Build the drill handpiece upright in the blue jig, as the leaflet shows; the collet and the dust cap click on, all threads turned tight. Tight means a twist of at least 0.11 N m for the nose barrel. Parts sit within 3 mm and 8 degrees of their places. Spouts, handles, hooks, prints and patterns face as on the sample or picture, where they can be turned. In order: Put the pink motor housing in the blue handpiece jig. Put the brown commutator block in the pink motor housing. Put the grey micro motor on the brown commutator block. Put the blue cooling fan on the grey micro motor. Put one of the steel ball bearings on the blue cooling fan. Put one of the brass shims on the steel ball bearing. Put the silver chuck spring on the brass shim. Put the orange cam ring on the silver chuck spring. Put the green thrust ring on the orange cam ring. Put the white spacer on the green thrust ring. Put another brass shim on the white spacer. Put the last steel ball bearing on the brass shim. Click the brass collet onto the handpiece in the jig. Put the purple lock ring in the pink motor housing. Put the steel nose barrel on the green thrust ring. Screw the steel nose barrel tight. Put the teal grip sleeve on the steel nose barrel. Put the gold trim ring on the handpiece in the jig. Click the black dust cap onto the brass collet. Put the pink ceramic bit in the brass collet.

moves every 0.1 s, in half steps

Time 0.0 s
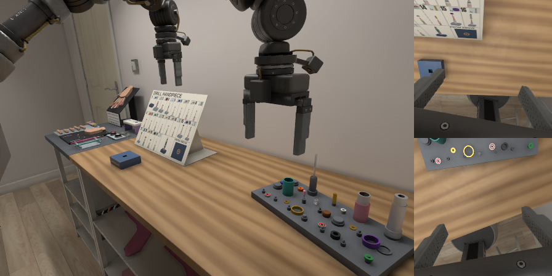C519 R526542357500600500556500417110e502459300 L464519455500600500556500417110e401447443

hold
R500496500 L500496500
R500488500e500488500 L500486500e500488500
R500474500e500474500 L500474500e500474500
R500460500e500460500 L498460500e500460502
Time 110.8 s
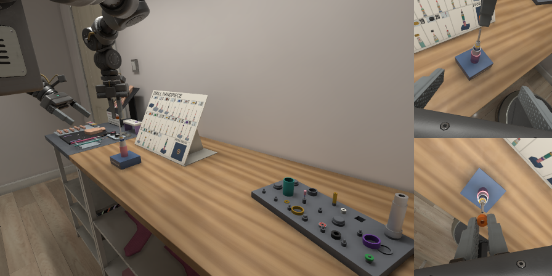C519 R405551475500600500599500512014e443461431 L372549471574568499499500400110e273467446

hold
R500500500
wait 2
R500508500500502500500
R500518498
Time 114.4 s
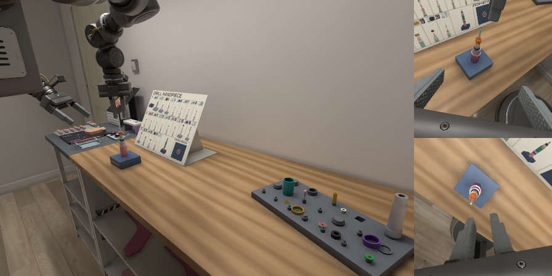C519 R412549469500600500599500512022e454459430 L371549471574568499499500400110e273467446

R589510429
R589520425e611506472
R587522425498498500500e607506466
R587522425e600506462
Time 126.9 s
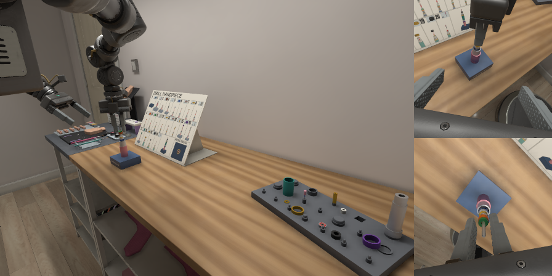C519 R405565476500600500599500512021e439471431 L372550471574568499499500400110e273467447

R502482500
R500464500
R500448500
R508442494
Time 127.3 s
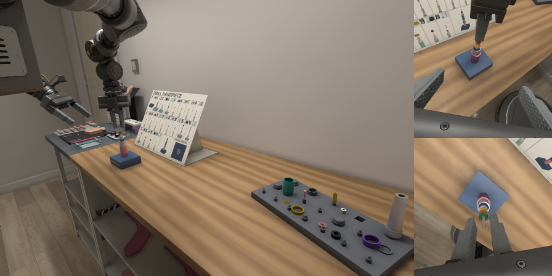C519 R405559476500600501599500512021e441467431 L372549471574568499499500400110e273467447

R527448485
R549466470
R578486457e600478490
R594502446e621486483
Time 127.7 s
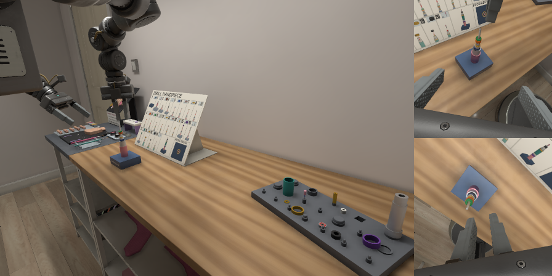C519 R414552471500600501599499512021e454461430 L372550471574568499499500400110e273467446

R602512442498502502500
R600514442
R598518442
R598518442
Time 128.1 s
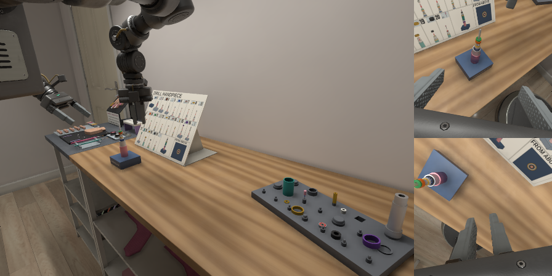C519 R433554459500600500599500511021e477462424 L372549471574568499499500400110e273468446

R598518440e600502454
R600518440500502498500e594502450
R598518442e590504445
R600520442e588508439
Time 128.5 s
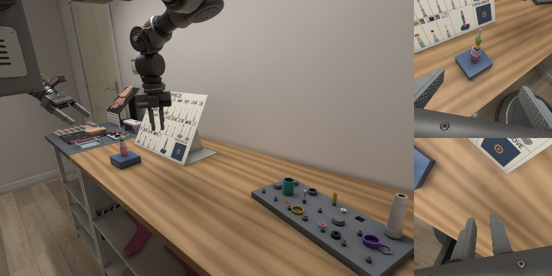C519 R453558447500600501599500510021e496463414 L372549471574568499499500400110e273467446

R598518442e583504435
R598516442498502500500
R598516442
R600518442
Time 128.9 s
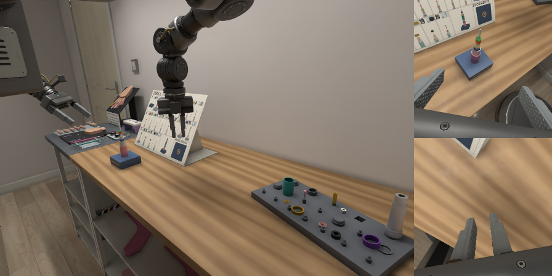C519 R472561436500600500600500509021e512464400 L372549471574568499499500400110e273467446

R600518442
R598518444e559506416
R598516442e555502416
R598516442500502500500e549502412
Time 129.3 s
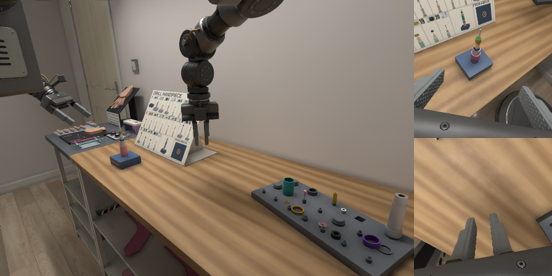C519 R492565424500600500600500509021e525466383 L372549471574568499499500400110e273467446

R600516442e545504412
R598518442e537506413
R600518442e533506417
R598518442e525504417
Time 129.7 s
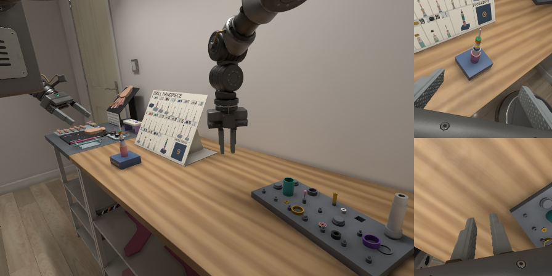C519 R511568413500600500600500508021e533466366 L372549471574568499499500400110e273467446

R598518442
R598516442500502498500
R598518444
R600516442
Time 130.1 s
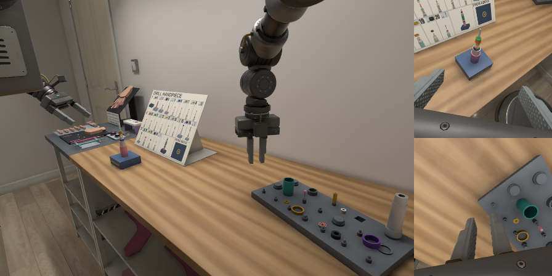C519 R531572401500600500600500508021e536468351 L372549471574568499499500400110e273467446

R598516442500502500500
R598516442
R598518442
R598518444
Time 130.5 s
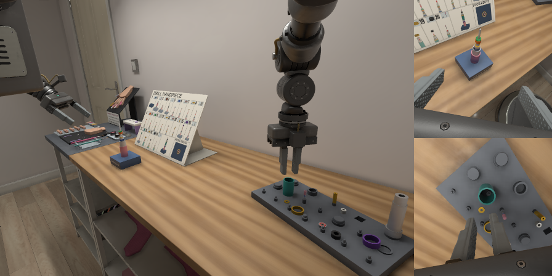C519 R550575389500600500600500507021e537470342 L372549471574568499499500400110e273467446

R600518444
R596522444
R592528445
R576536455500502498500
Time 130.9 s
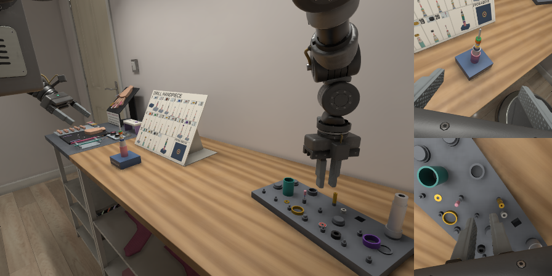C519 R569580378500600500600500507021e537472341 L372549471574568499499500400110e273467446

R553540470
R529536483
R512526494
R502514498
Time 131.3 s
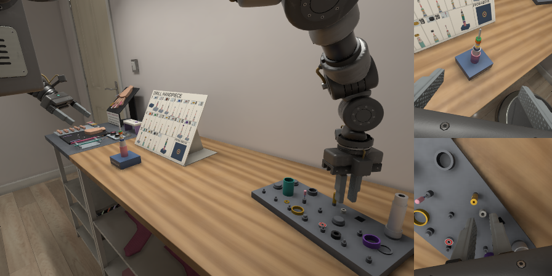C519 R577587374500600500600500506021e536477346 L372549471574568499499500400110e273467446

R498506500
hold
hold
hold
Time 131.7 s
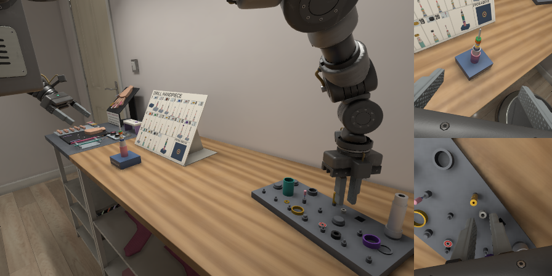C519 R577588374500600500600500506021e536478346 L372549471574568499499500400110e273467446

R500508500
R500518500
R500528500
R498530500
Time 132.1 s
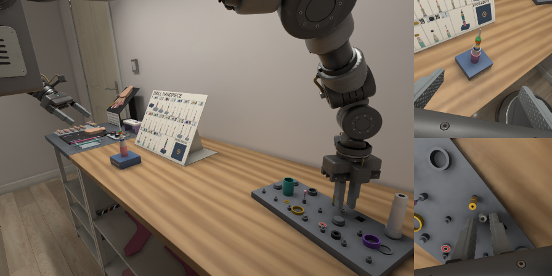C519 R577592374500600500600500506021e536480347 L372549471574568499499500400110e273467446

R498524500
R500516502
hold
hold
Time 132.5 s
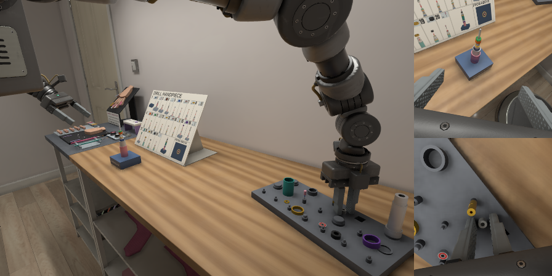C519 R577594374500600500600500506021e535483349 L372549471574568499499500400110e273467446

hold
R498500500500500500488
hold
hold
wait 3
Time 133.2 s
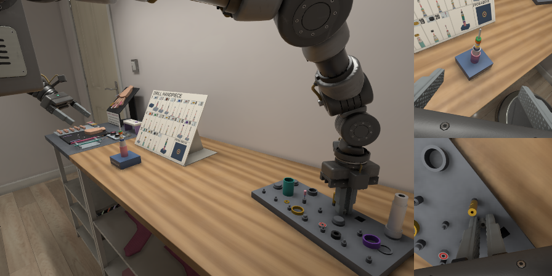C519 R577595374500600500600500506011e535483349 L372549471574568499499500400110e273467446

R500486500
R500470500
R494442504
R484422509
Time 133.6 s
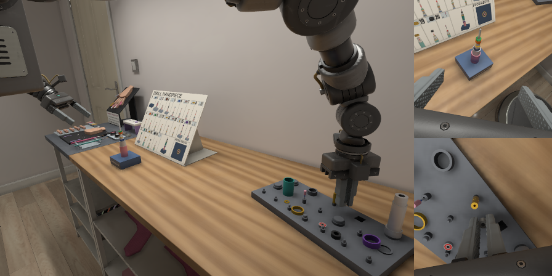C519 R576587375501600500600499506011e536479346 L372549471574568499499500400110e273467446

R463412521
R441416532
R420438545
R408460555500498502500
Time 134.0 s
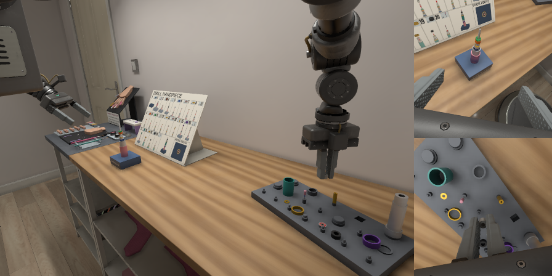C519 R566573380501600500600499506011e537470337 L372549470574568499499500400110e273467446

R404478558
R400484560
R398488560
R398488558
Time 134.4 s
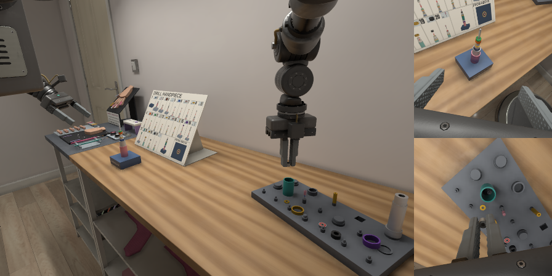C519 R544569393500600500600500507011e537469340 L372549471574568499499500400110e273467446

R398486560500498500500e498494556
R400486558
R400486560
R398486558
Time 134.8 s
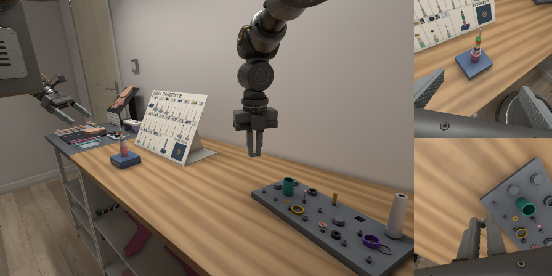C519 R525567405501600500600499507011e536468351 L372549471574568499499500400110e273467446

R398486558
R400486558500498502500
R400488558
R400486558e466492593
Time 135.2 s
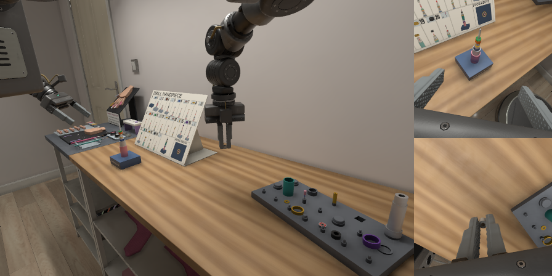C519 R505564417500600500600500508011e532469367 L372549471574568499499500400110e273467446

R402486558e460490593
R400486558
R400488556500498502500
R400486558
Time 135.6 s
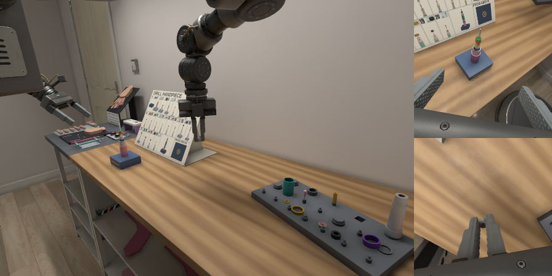C519 R485561428500600500600500509011e524468385 L372550471574568499499500400110e273467446

R402486558500498500500
R398486558e426482591
R398486558e421472589
R400484560e417478581
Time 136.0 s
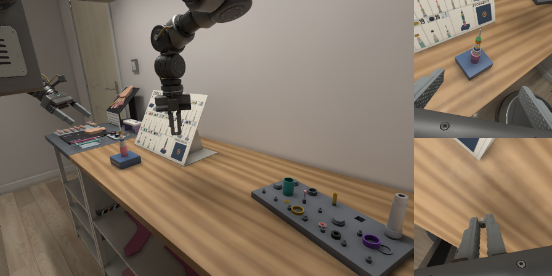C519 R466559440500600500600500509011e510465403 L372550471574568499499500400110e273467447

R400486558e417490573
R400486558e413494567
R402486556500498500500e412494563
R402486556e408494557
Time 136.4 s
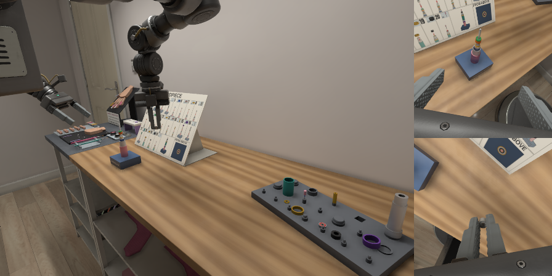C519 R446556452500600500599500510011e492464417 L372549471574568499499500400110e273467446

R400486558e396478552
R400486560e394478546
R400484558e392482538
R400486556500498500500
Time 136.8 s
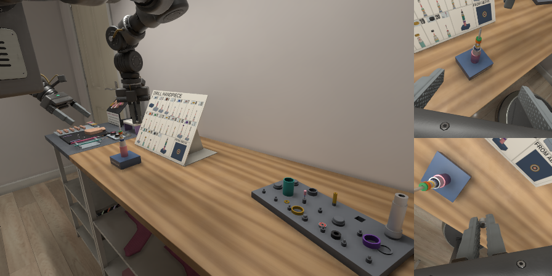C519 R426553464500600500599500510011e471460426 L372550471574568499499500400110e273467446

R402488556
R408486555
R422490545
R445492532
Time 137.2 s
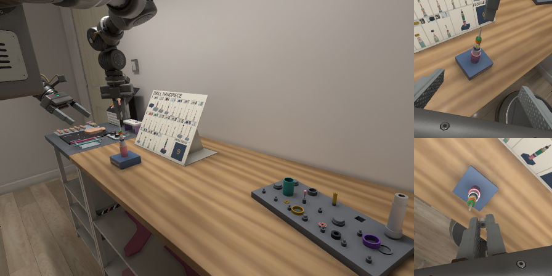C519 R409551474501600499599499511011e448461431 L372549471574568499499500400110e273468446

R467496519
R482496511502500502500
hold
R498500502
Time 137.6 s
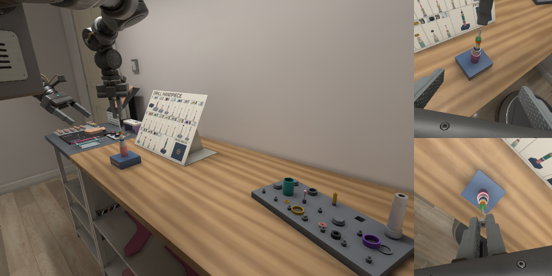C519 R406550476500600500599500511011e442461431 L372549471574568499499500400110e273468446

hold
R498500500
hold
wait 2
R502508500
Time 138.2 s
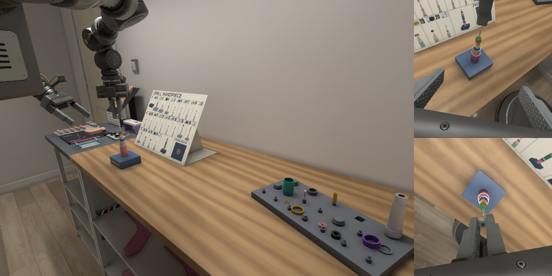C519 R405551476500600500599500511011e442462431 L372549471574568499499500400110e273468446

R502518500
R500526500
R500526500
R500522500
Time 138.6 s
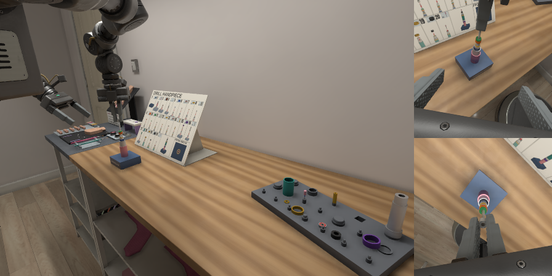C519 R405555476500600500599500511011e441465431 L372549471574568499499500400110e273468446

R500516500
hold
R500502498500498500500
hold
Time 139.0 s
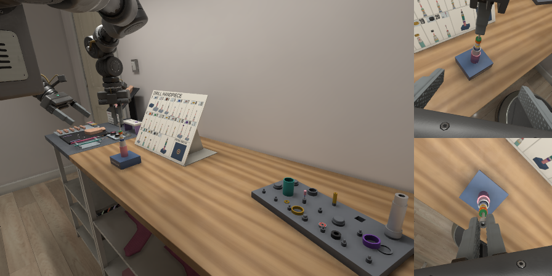C519 R405557476500600500599500512011e441466431 L372549471574568499499500400110e273468446

R502500500
hold
R500504500
R500512500
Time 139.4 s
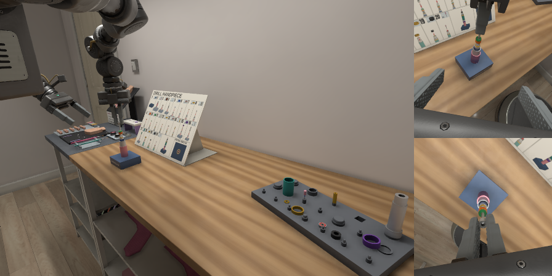C519 R405557476500600500599500512011e441466431 L372549471574568499499500400110e273468446

R500522500
R500530500
R500528500
R500522498
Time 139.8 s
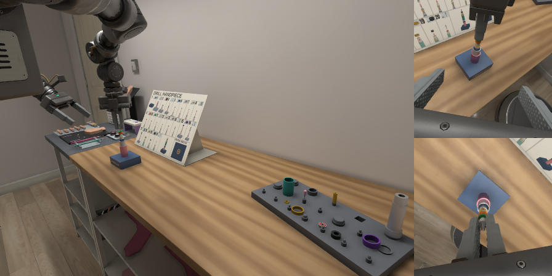C519 R405562476500600500599500512011e440470431 L372549471574568499499500400110e273468446

R500512498
hold
hold
R500500500500500500507
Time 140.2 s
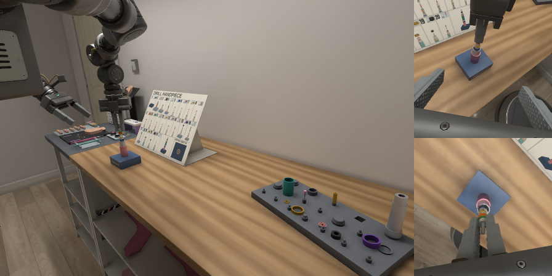C519 R405564476500600500599500512011e440471431 L372549471574568499499500400110e273468446

hold
hold
hold
R500498500
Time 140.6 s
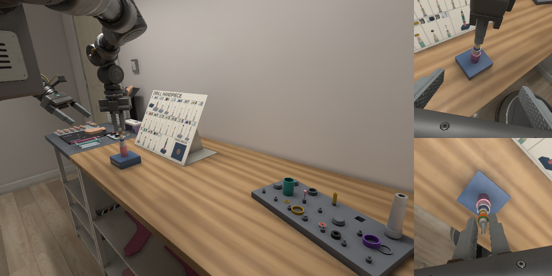C519 R405564476500600500599500512018e440471431 L372549471574568499499500400110e273468446

R500488500
R502474500
R502456500
R504446496500502500500
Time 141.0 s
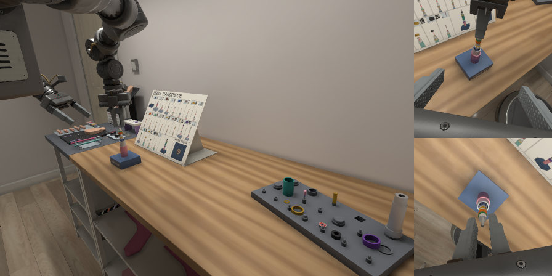C519 R405558476500600500599500512018e441468431 L372549471574568499499500400110e273468446

R519452487500506500500
R539466475500510500500e562466498
R565488462500516500500
R582506451500522500500
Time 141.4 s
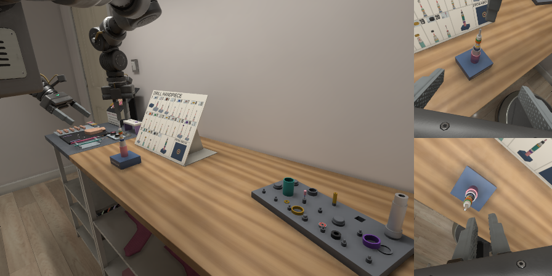C519 R414552471500600500600500504018e452462431 L372549471574568499499500400110e273467446

R594522442498524500500
R596524440498526500503
R596526440500526500500
R596528440500526500500e608516462
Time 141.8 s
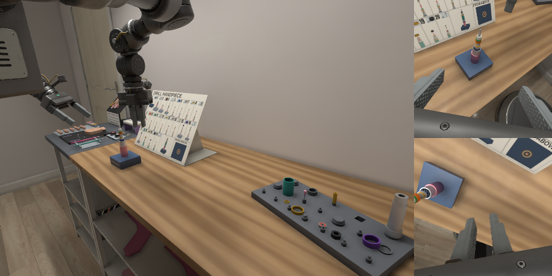C519 R433557459500600500599500486021e475465425 L372549471574568499499500400110e273467446

R596528440500526500500e600512458
R596526440498526500500
R598526440498526500500
R598528440500524500500
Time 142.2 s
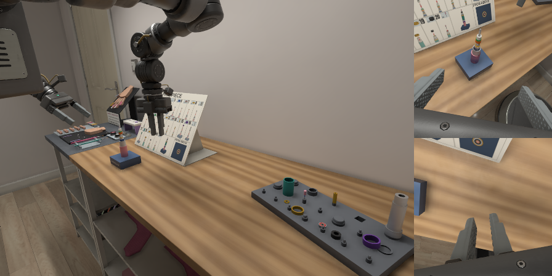C519 R452563447500600500595500469021e494468416 L372549471574568499499500400110e273467446

R596528440500526500500
R596526440500526500500
R596526440498526500500e577510427
R598526440500526500500e571508425
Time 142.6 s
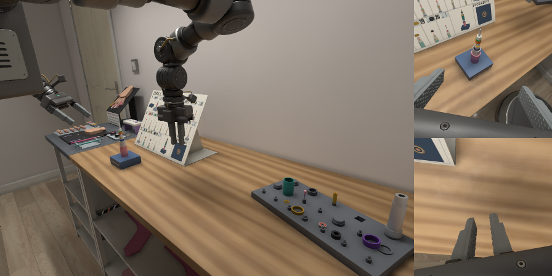C519 R471568435500600500588500452021e511472402 L372550471574568499499500400110e273468446

R596528440500526500500e567506421
R596526442500526500500
R596528440500524500500
R596528440500526500500
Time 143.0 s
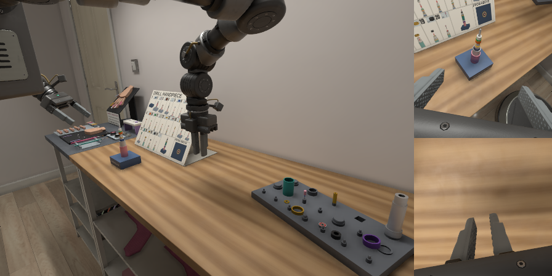C519 R490574423500600500578500438021e523474385 L372549471574568499499500400110e273468446

R596528440500526500500
R596526442500526500500
R596526440500524498500
R596526442500526498500e527502423
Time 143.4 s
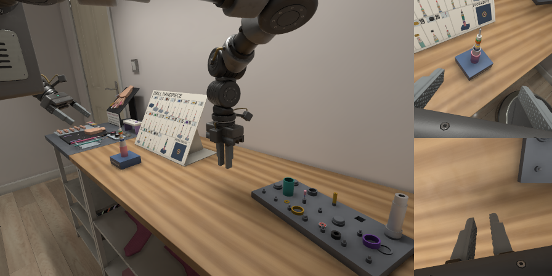C519 R509579411500600500566500425021e532476368 L372549471574568499499500400110e273468446

R598526440500526500500e523496427
R596526442500526500500
R596526440500526500500
R594526442500526500500
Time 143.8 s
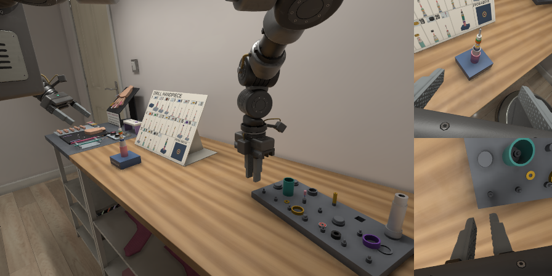C519 R528584399500600500552500414021e535476354 L372549471574568499499500400110e273468446

R592526443500524500500
R582522449500522500500
R566518458500516498500
R547512470500512498500
